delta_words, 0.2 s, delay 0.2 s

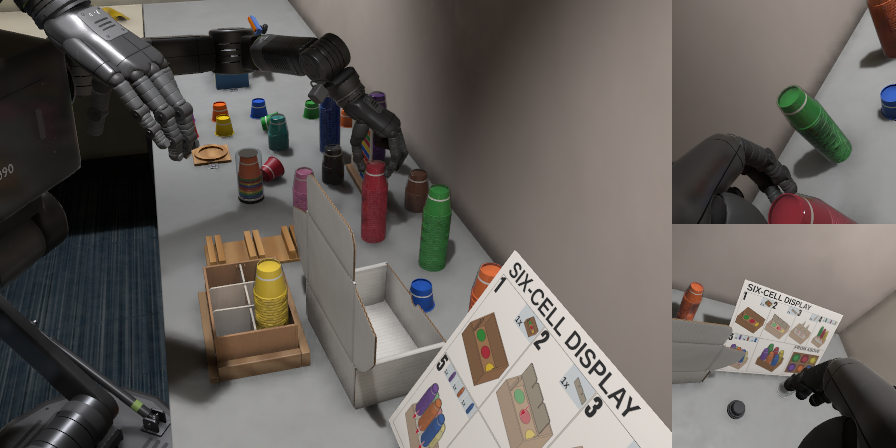R -211 306 666, 0 100 0, 94 0 -34, 96, tips 15 -12 123, 21 106 124, 4 106 125, -13 107 122, -28 104 102. L 79 584 1123, 1 100 0, -96 1 28, 35, tips 15 -20 124, 24 -70 125, 6 -69 125, -10 -41 63, -21 -40 57. Base. Camera 745, 0 54 84, 100 0 0

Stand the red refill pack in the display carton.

R right 0 tipaway 0 L left 1 up 52 near 2 ccw 5 close 15t500492499i500504499m500505499r500500496l500500497 B500500500
